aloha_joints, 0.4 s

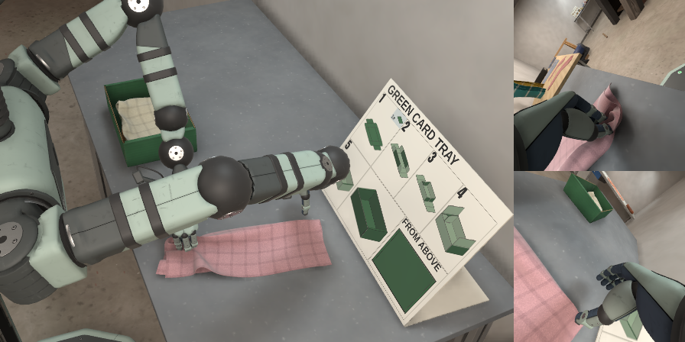R joints 108 5 34 58 -5 -49 -80, 591 -9 78, 0 0 -100, 1 100 0, 62, tips 13 2 105, 18 76 105, 3 77 105, -10 77 102. L joints 120 10 32 123 -4 -1 -89, 331 -12 17, 1 0 -100, 14 99 0, 0, tips 11 -29 106, 17 -41 105, 2 -40 105, -10 -38 102. Torso joints 678. Base. Camera 202 -819 982, 25 69 -68, 95 -32 2
[2.099, 0.175, 0.565, 2.149, -0.077, -0.020, -1.552, 0.00, 0.011, -0.029, 0.106, 0.017, -0.041, 0.105, 0.002, -0.040, 0.105, -0.010, -0.038, 0.102, 1.885, 0.092, 0.585, 1.014, -0.094, -0.855, -1.398, 0.77, 0.013, 0.002, 0.105, 0.018, 0.076, 0.105, 0.003, 0.077, 0.105, -0.010, 0.077, 0.102, 0.678, 0.000, 0.000, 0.000]

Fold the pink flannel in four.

[2.092, 0.173, 0.563, 2.145, -0.078, -0.018, -1.555, 1.00, 0.013, 0.010, 0.103, 0.018, -0.089, 0.104, 0.004, -0.089, 0.105, -0.012, -0.087, 0.103, 1.885, 0.094, 0.585, 1.013, -0.095, -0.856, -1.398, 0.77, 0.013, 0.001, 0.105, 0.018, 0.076, 0.105, 0.003, 0.076, 0.105, -0.011, 0.076, 0.103, 0.678, 0.000, 0.000, 0.000]
